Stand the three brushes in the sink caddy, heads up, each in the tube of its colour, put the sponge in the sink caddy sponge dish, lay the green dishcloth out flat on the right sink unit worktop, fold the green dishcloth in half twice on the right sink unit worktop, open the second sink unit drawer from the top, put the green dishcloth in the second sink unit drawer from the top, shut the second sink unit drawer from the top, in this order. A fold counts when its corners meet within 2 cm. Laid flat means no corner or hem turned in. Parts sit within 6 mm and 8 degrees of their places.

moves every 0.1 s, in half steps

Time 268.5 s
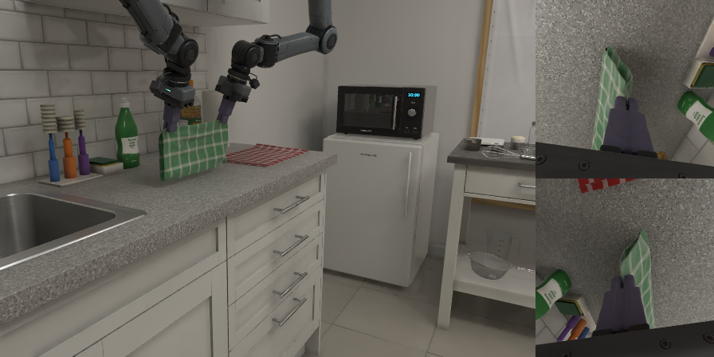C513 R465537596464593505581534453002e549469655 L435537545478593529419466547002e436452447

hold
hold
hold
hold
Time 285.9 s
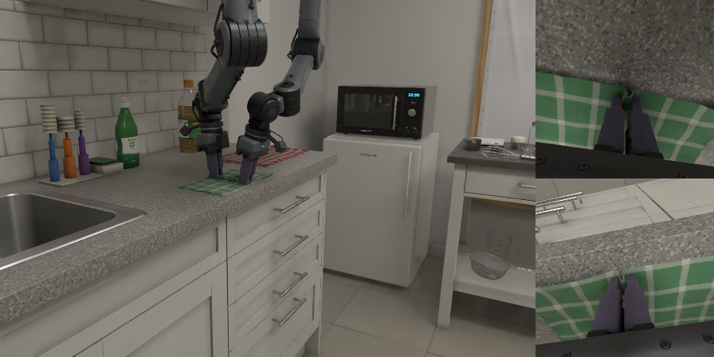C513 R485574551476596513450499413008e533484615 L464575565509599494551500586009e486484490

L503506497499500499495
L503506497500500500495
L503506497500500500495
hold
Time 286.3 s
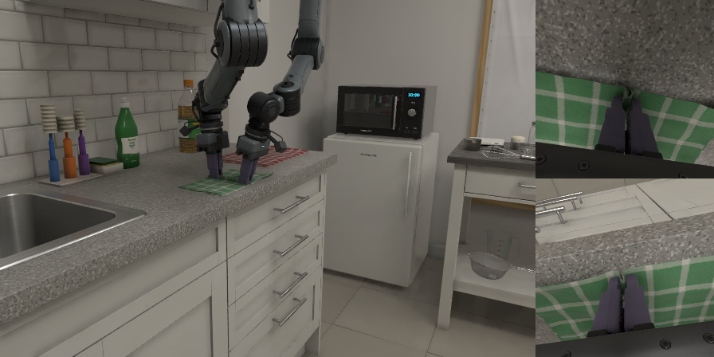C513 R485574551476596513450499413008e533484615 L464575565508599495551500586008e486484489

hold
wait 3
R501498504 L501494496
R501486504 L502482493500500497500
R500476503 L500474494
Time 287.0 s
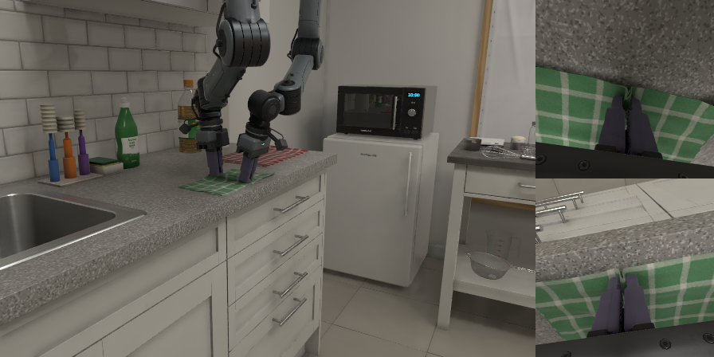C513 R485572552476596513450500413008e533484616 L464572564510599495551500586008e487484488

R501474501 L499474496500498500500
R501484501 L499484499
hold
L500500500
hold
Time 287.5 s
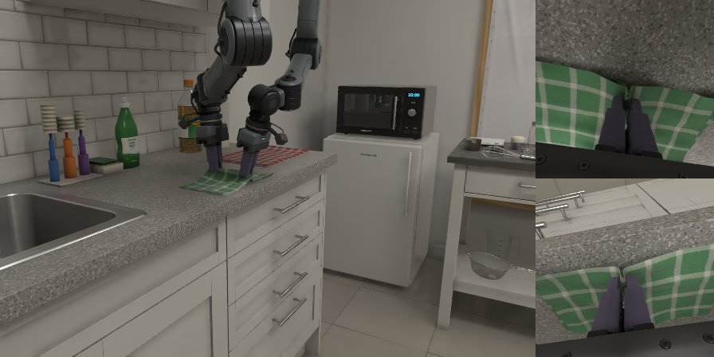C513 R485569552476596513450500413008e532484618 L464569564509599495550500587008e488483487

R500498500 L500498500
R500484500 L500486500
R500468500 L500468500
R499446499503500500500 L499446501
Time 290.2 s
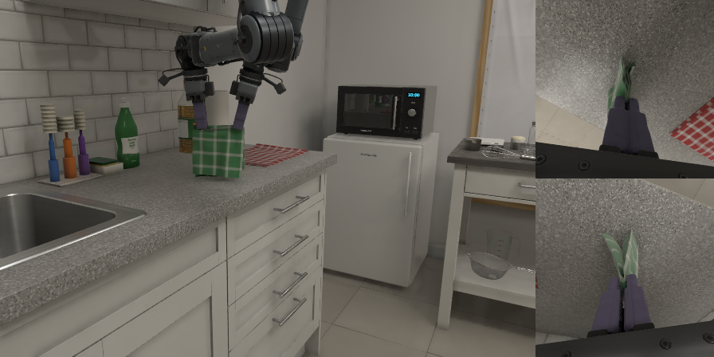C513 R479537564473596507500507400008e518476642 L454537565510599507500493600003e498482485

R481488529504466501500 L484488501506466500500e508496500
R480490531504466501500 L484492501504466501500e507498499
R478494529504464501500 L486494500504464501500e506498497
R478496529504464501500 L484496501504464501500e503498494
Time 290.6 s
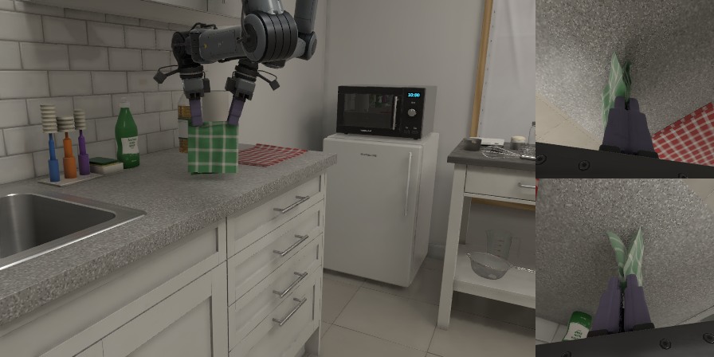C513 R474535571471596502526510404008e531475647 L451536565507599513473490596003e500481485

R477498528504466501500 L486498503504464501500e500498494
R475498529506466503500 L487498501504464501500e499500493
R474498531504466504500 L487498501506464503500
R474498528504466504500 L490500501504466504500
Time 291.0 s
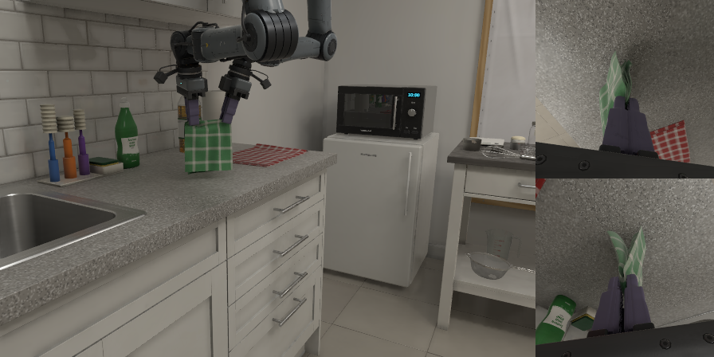C513 R469535578469595497554515417008e551476642 L448535565500598517446485583003e500481482

R477502525504464501500 L493500501503466503500
R470500526504464504500 L491500503503464503500
R474502525504466504500 L494502500503464503500
R473500526504466504500 L496502501504466504500
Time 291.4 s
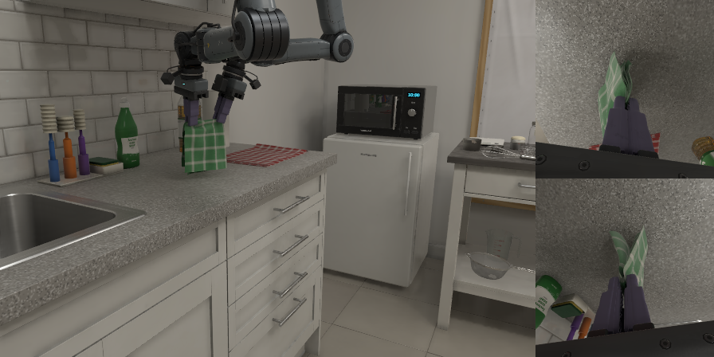C513 R463535583468595492572518433008e559478633 L447536565494598519428483567003e496481479

R476502524503468503500 L496502501504466504500
R478502521503470503500 L497502500503468503500
R483500517503476503500 L499500501501478501500
R490500510501486501500 L499500501503486500500
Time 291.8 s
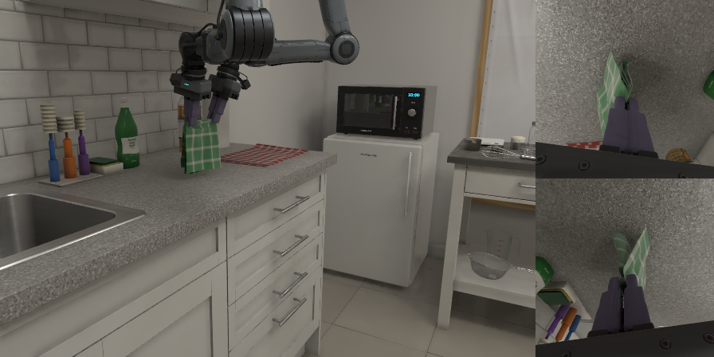C513 R459536587469594487584521450003e561480621 L446536566488597519416479550003e490481475

R496500504500494500500
L503500500500498500500
hold
L497500500
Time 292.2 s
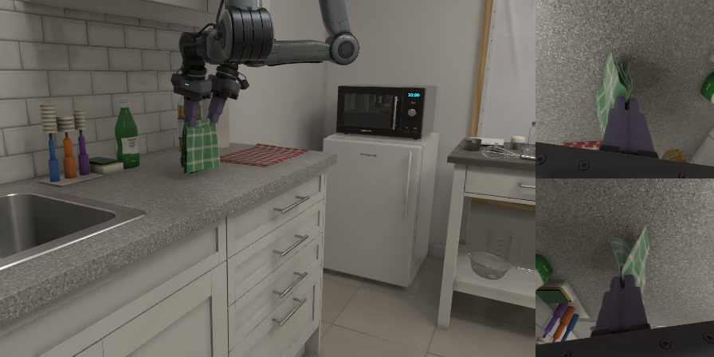C513 R459536587469594486584521450003e561480620 L446536566487597519415479549003e489481475

R501500501500500500490
hold
hold
hold
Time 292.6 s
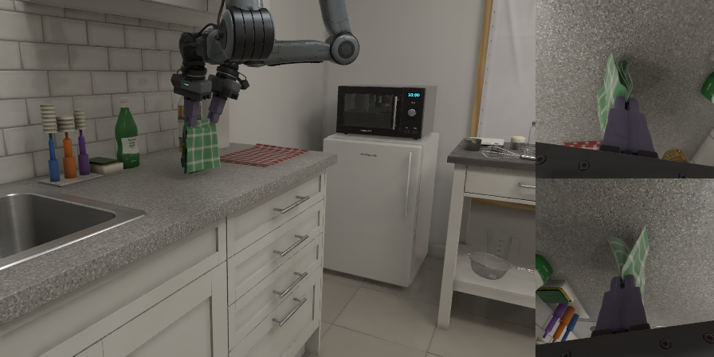C513 R459536588469594486584521450003e561480620 L446536566488597519415479549003e490481475

hold
hold
hold
R504508496501500501500 L507508496501498501500
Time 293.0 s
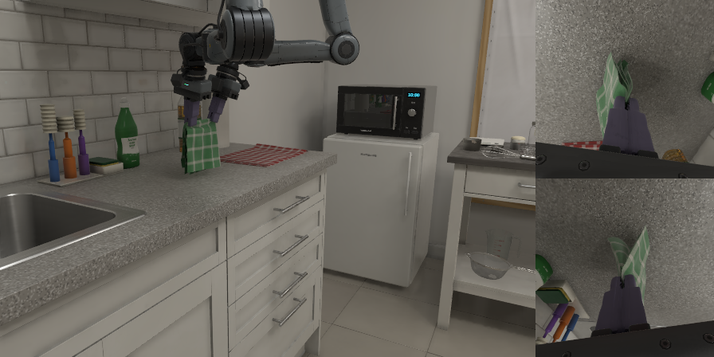C513 R459536587469594486584521450003e561480620 L446536566487597519415479549003e490481475

R513518490504500504500 L514518492503498506500e520494489
R527530485506498509500 L527532485506500509500e534486478
R539540479505498511500 L539540479505500511500e540480464
R550542471507500513500 L549540470507500513500e536476457
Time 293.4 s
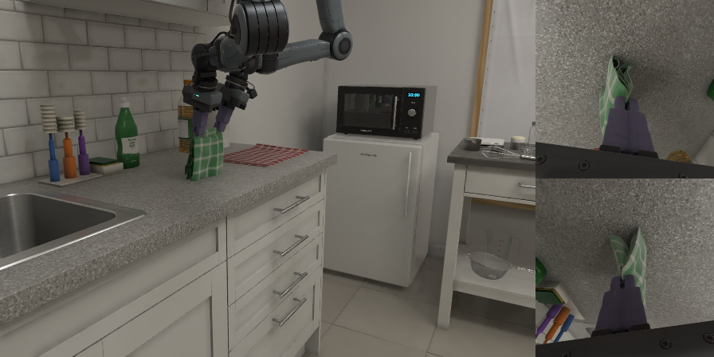C513 R467544582461592491582530452003e557475642 L454544561480595524417470548003e498477468

R557540470507500513500 L554536467507500513500
R561540468507500513500 L559538466507500513500
R561540468507500513500 L559542466508500511500
R561546466510500513500 L560548464508500511500
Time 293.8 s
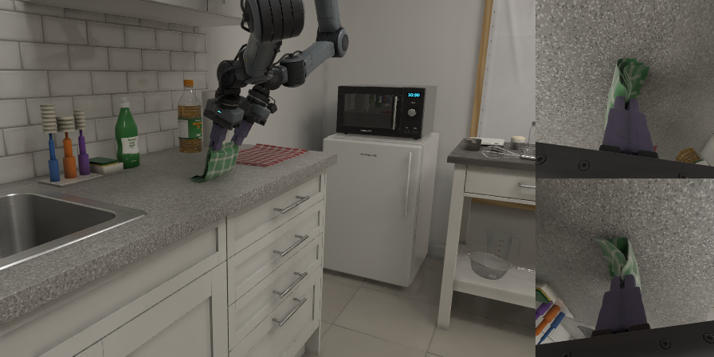C513 R479552576454589495580539454003e557474643 L466552554472592528420461546003e502472461

R559552466508500511500 L560554464507500513500
R557556467507502510500 L557556464505500511500
R551558470505502511500 L554556470506500509500
R546554472506500509500 L544554474506500509500
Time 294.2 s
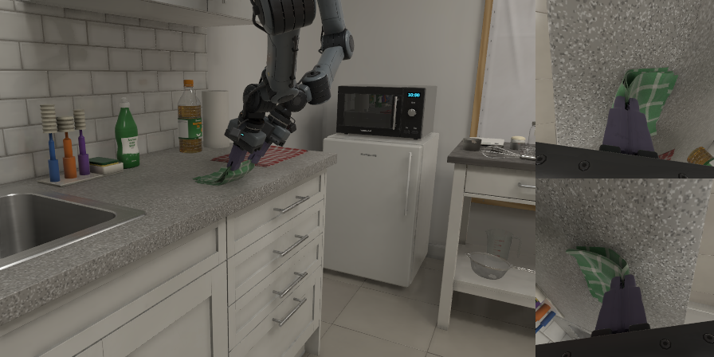C513 R491565569447585499576548456003e560477633 L478565547465588532424453544003e507469457

R539546479503500506500 L537548478504500507500
R526534486501500504500 L526534486
R514522492 L514522492501500501500
R506510497 L504510496
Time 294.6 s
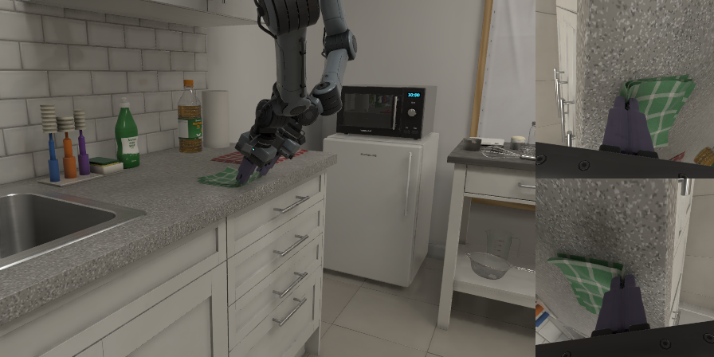C513 R496571566444583500575550456003e562478627 L483572544462586534425450543003e509469458

hold
R500500500 L500500500
hold
hold
R500500500500500500515 L500500500500500500515
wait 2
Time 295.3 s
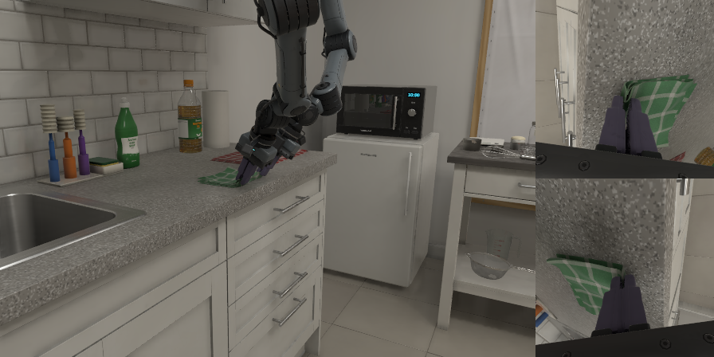C513 R496571566445583500575550456003e562478627 L483572544462586534425450543015e509469458

hold
hold
hold
hold
R504496496 L504496496
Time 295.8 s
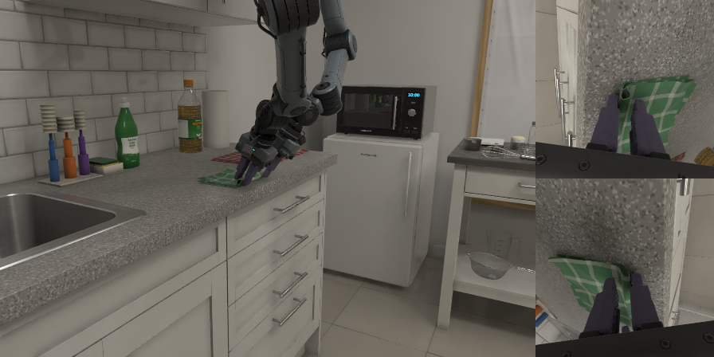C513 R496571566445583500575550456018e562478627 L483571544462586534425450543018e509468458

R510490493 L510490493
R517476489500500497500 L517476489497500497500
R520460492497500491516 L519460488496500493516
R516446499495500486500 L510446487493500487500
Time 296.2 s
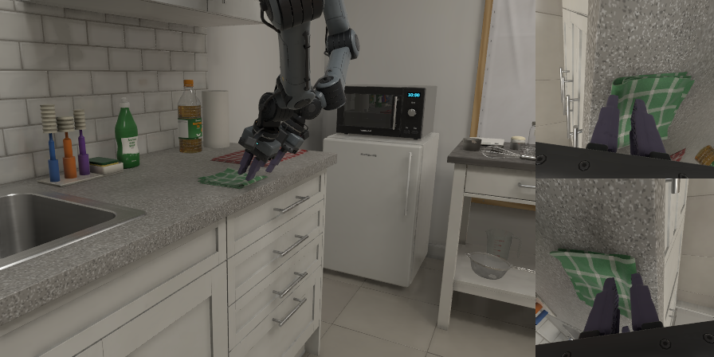C513 R499566564447585499576547456018e564477628 L486566542465588533424453544018e510466455

R508442509492500480500 L497440489490502481500
R503446520490502476500 L483444488489502477500
R500454528491502473500 L475452485488500473500
R498460530491502473500 L473460487488500473500e482494481
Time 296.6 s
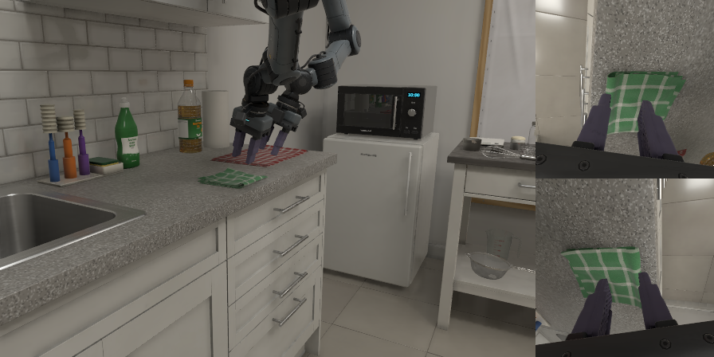C513 R501554568463593494583530452034e566473638 L484554539481595525417471548034e507462448

R498466530492502474500 L472466488489502477500e486496488
R500474523495502480500 L479476490492500483500
R500484514496500487500 L487484493495500489500
R501492507 L496492496
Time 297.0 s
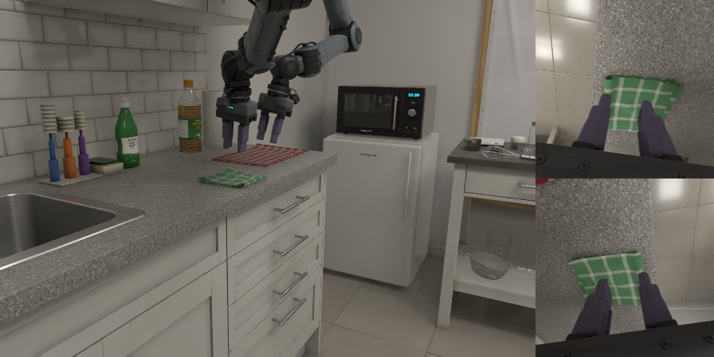C513 R500548573477597490586515451034e569470643 L479548537494598519415485550034e505461446

R500498503499500499500 L497498500500500497500
hold
hold
L497502503499504501490
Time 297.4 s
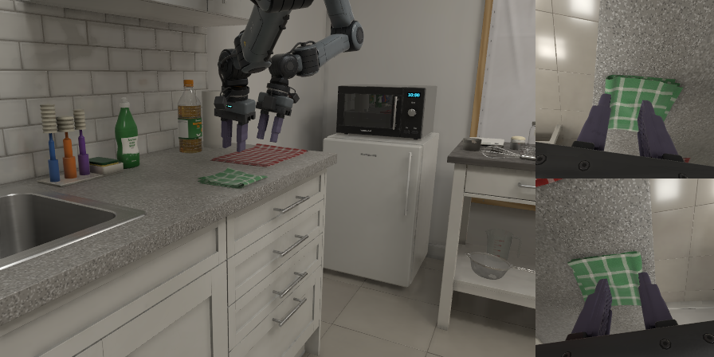C513 R500548573478597489586514450034e569469643 L479548537495598519415486550034e505462447

L493506507499512501500
L487510513499520501500
L484512518497528503500
L481512521496534501500
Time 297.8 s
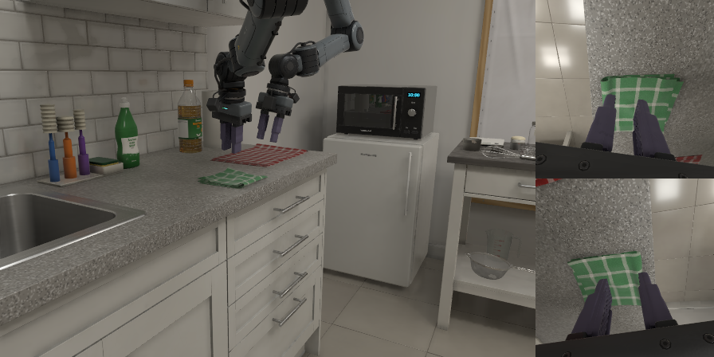C513 R500548573478597489586514450034e569469643 L476550539496598518423486562024e502464448

L480514519496534501500
L481514521497534503500
L483514520497536503500
L481512521496536501500
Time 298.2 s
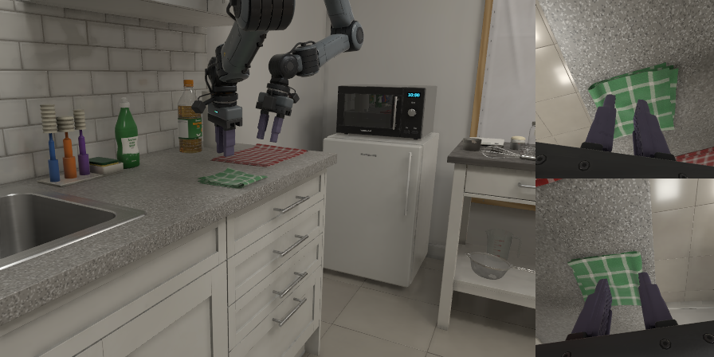C513 R500548573478597489586514450034e569469643 L471553544499599515446487583024e496471455

L480512519494534503500
L480512519496534504500
L483514517496534501500
L483512520496534501500
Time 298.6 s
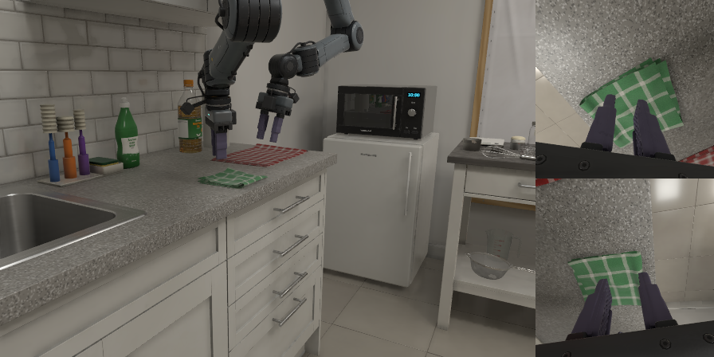C513 R500548573478597489586514450034e569469643 L468556548501599512467489594024e492474459

L483512520496534501500
L481512518497536503500
L481512518497536503500
L481514518496534501500
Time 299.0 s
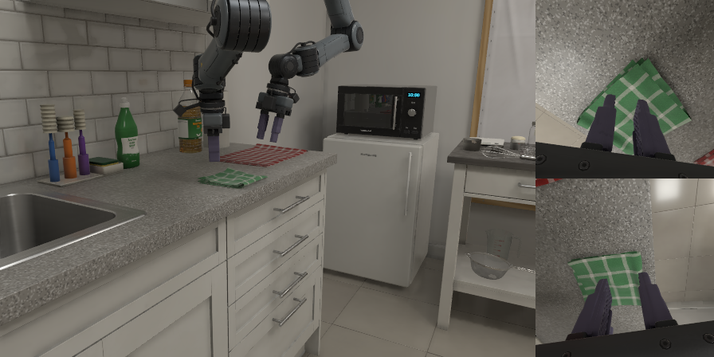C513 R500548573478597489586514450034e569469643 L464558552501600508494492599024e487477465

L480514519496534501500e484514532
L480512519496534501500e480512531
L480512519497534503500e474512531
L480514519496536504500e471512528
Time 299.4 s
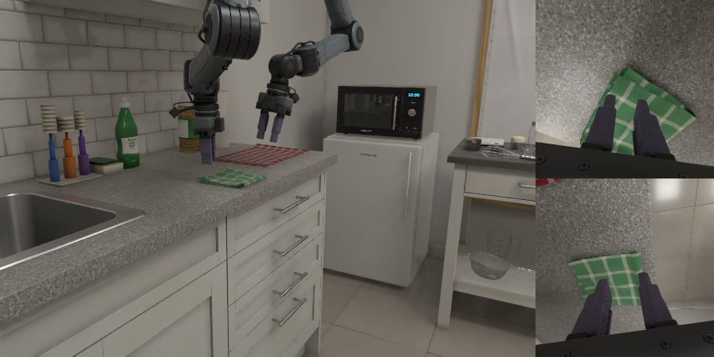C513 R500548573478597489586514450034e569469643 L459562556502600505520495598024e482480472

L480514519494534503500e468510531
L481512521496532501500e468508531
L480512519497530503500e471506528
L484510512499524501500e478504521
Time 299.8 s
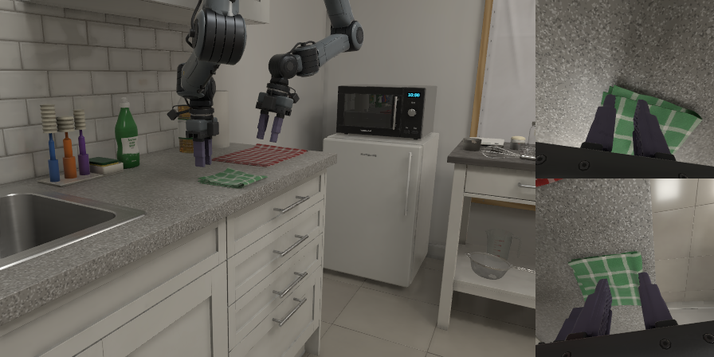C513 R500548573478597489586514450034e569469643 L455565561500600501544499590024e475482478

L491506508499516501500e486502514
Le493502507
hold
L500500500
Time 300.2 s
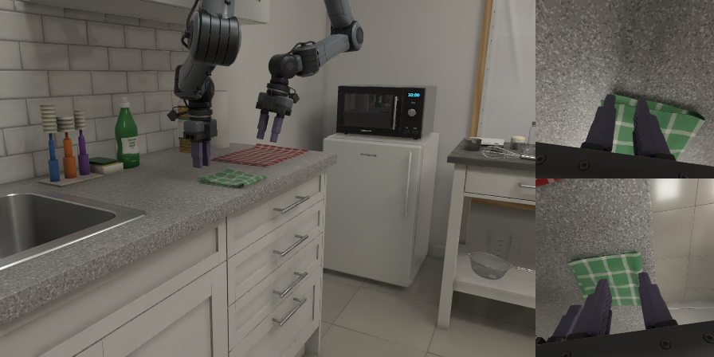C513 R500548573478597489586514450034e569470643 L453565562500600500550500586024e473483480

hold
L500502500
L500514500
L499526501499500499500
L497538500
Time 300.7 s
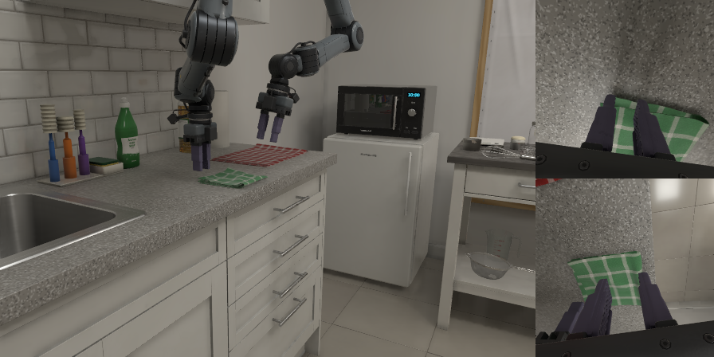C513 R500548573478597489586514450034e569470643 L453568562500600500550500586024e471483481

L500542500
L499532499
L500518500
hold
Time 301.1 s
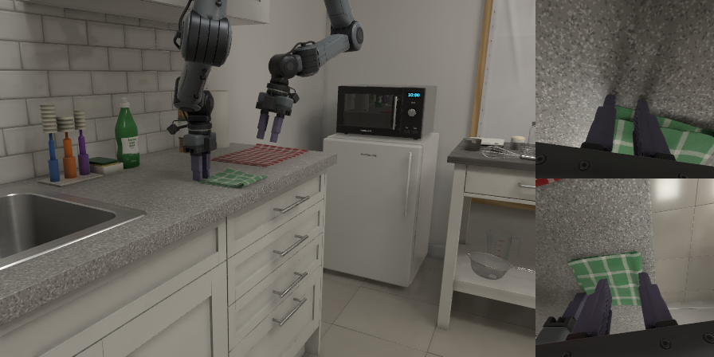C513 R500548573478597489586514451034e569469643 L453575562500600500550500586024e468483483

L500506500500500500490
L500506500500500500490
L500506500500500500490
L500506500501500501490
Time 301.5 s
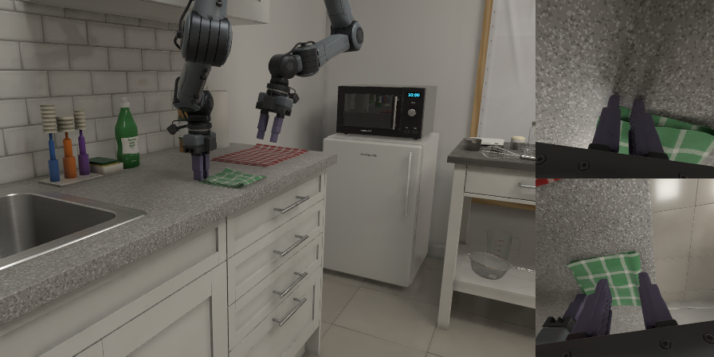C513 R500548573478597489586514450034e569470643 L453575562501600500550500586015e469483483

L501506499501500501492
L501506499500500500492
L501506499500500500494
hold
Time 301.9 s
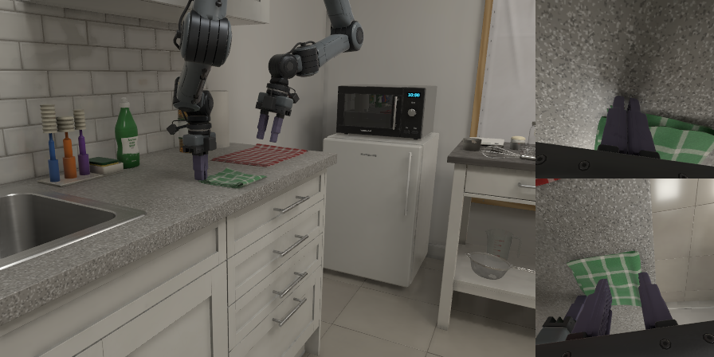C513 R500548573478597489586514450034e569470643 L453575562500600500550500586005e468483483

hold
hold
hold
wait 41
L503502497500500500497
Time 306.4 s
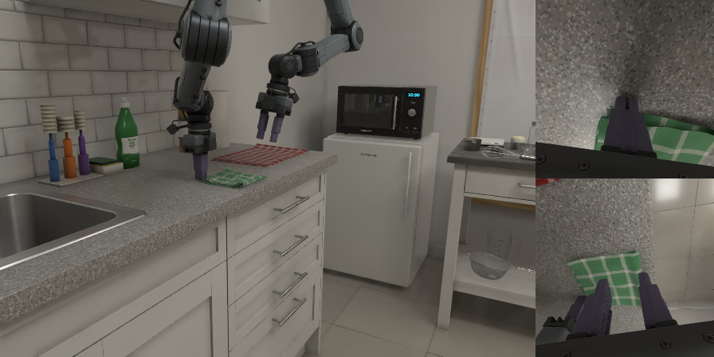C513 R500548573478597489586514450034e569470643 L453575562500600500550500586001e468483483

L504500496
L506498494
L506494492
L507496490
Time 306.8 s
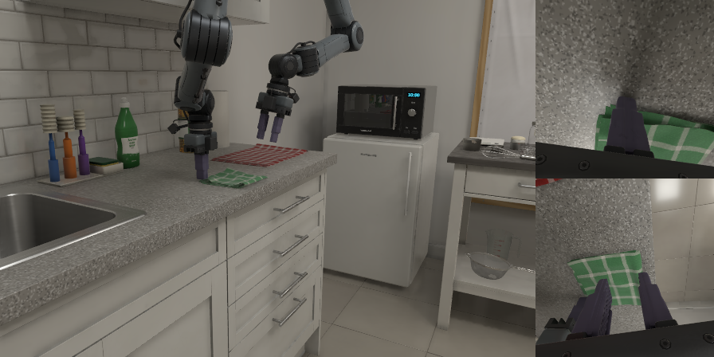C513 R500548573478597489586514450034e569470643 L454574561500600500550500586000e469483481

L509498492
L509498494
L504498496
hold
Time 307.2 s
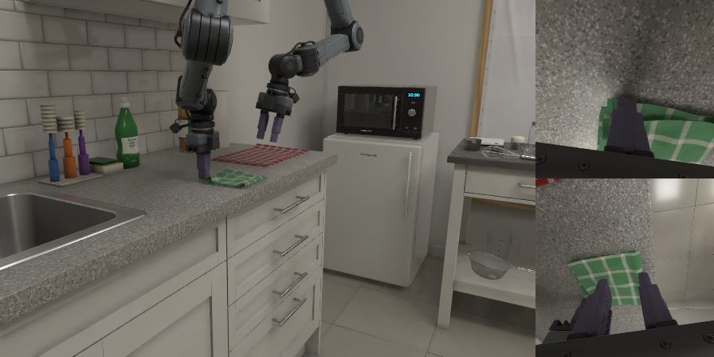C513 R500548573478597489586514450034e569470643 L456574560500600500550500586000e469482480

hold
hold
L496498504500500500514
L490496507
L480496511
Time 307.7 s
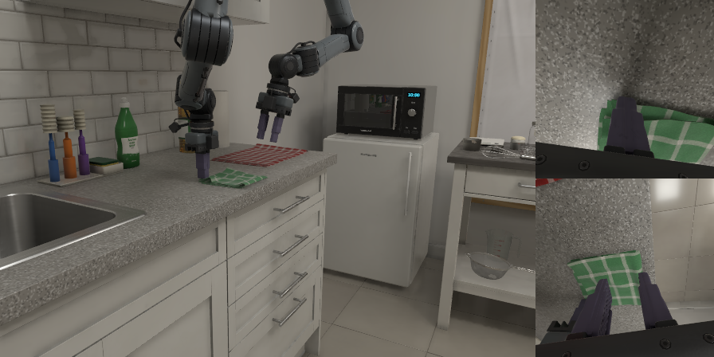C513 R500548573478597489586514450034e569470643 L454573561500600500551500586002e469483481

L473500515
L479508512
L487512507
L501510499
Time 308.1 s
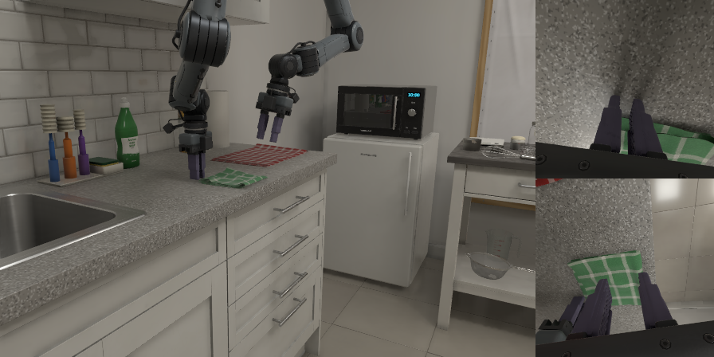C513 R500548573478597489586514451034e569470643 L450575563500600500550500586014e468483484

L511506495
L517504489
L516502490
L511500492
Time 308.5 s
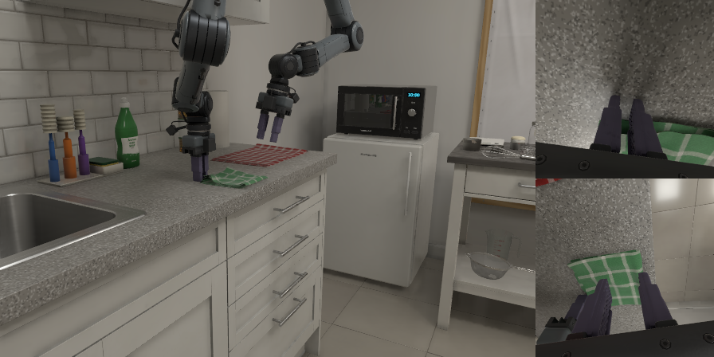C513 R500548573478597489586514450034e569470643 L453576561500600500550500586014e468483482

L506500494
hold
hold
L501500501
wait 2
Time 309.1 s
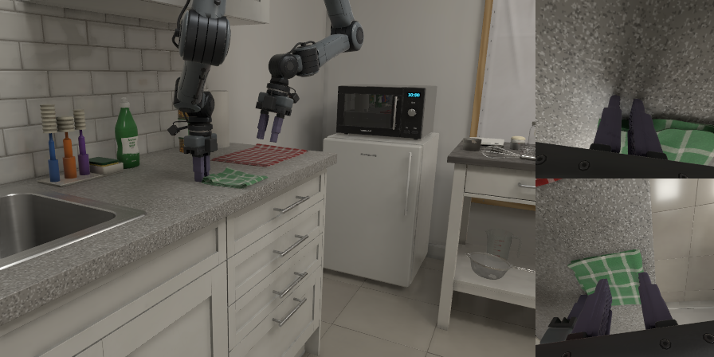C513 R500548573478597489586514450034e569470643 L454576560500600500550500586014e468482481

hold
L499494501499500501500
L499486501499500501524
L503474500
L511464497
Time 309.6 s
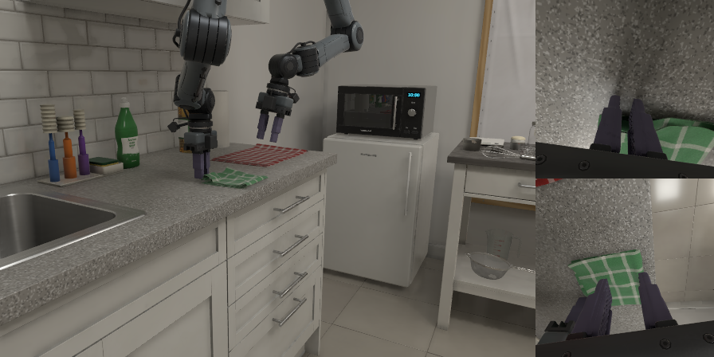C513 R500548573478597489586514451034e569470643 L454572561500600500550500586014e469482480

L527464493
L540470489e526494475
L538482488
L528492489
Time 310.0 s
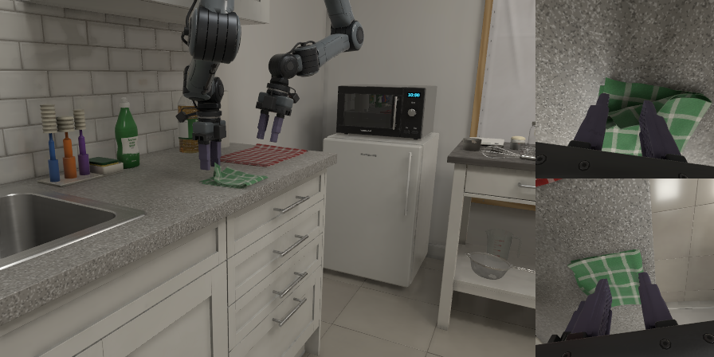C513 R500548573478597489586514450034e570469643 L461566559500600500550500586038e473481476

L511496495
hold
hold
hold
hold
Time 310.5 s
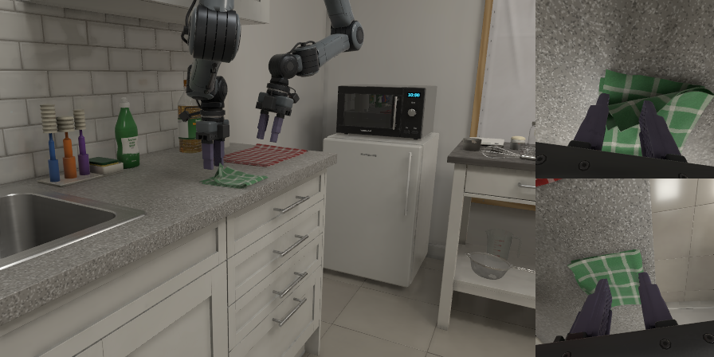C513 R500548573478597489586514450034e569469643 L463565558500600500550501586038e474481475

L499494501
L497488503500498500500
L497480503
L494474503
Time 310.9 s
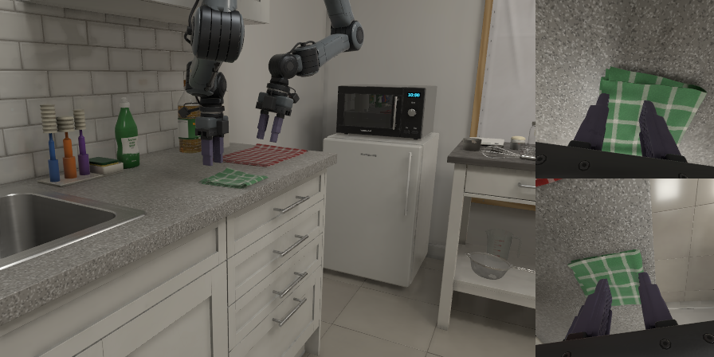C513 R500548573478597489586514451034e569469643 L462562558500600500550500587038e475481475

L494478503
L496484501
hold
L500498500
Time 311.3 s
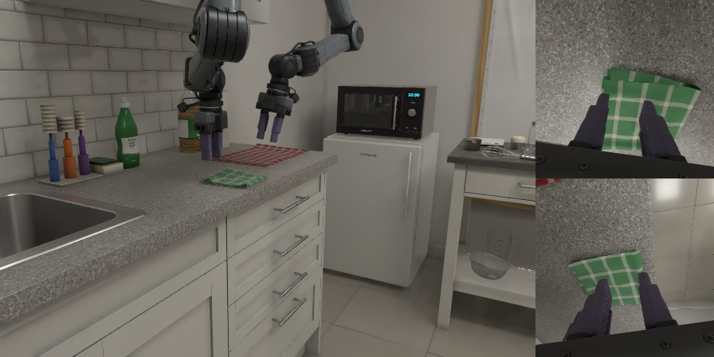C513 R500548573478597489586514450034e570469643 L461559559500600499550501587038e477481475

hold
hold
L501514499
L503528497501502499500
L503544494
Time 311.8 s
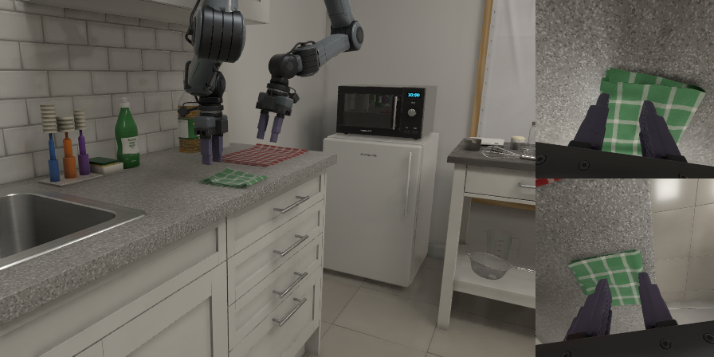C513 R500548573478597489586514450034e569469643 L462565558500600500550500586038e474481475

L503556494
L501552496
L501538499501500501462
L501524499
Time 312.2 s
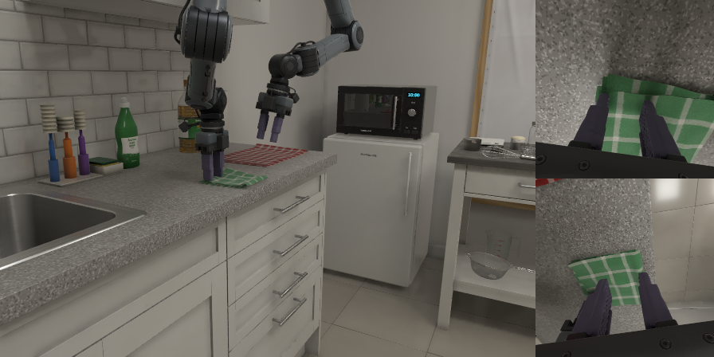C513 R500548573478597489586514451034e569469643 L462574557500600500550500586038e469481477

L500514497
hold
hold
hold
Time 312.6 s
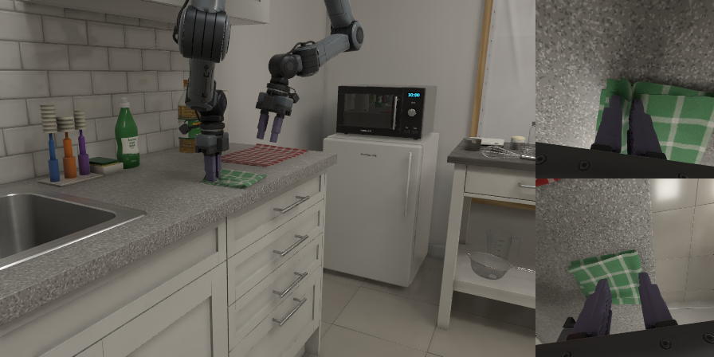C513 R500548573478597489586514450034e569469643 L462574557500600501551500586007e469481476

hold
hold
hold
L501502499
L501496499
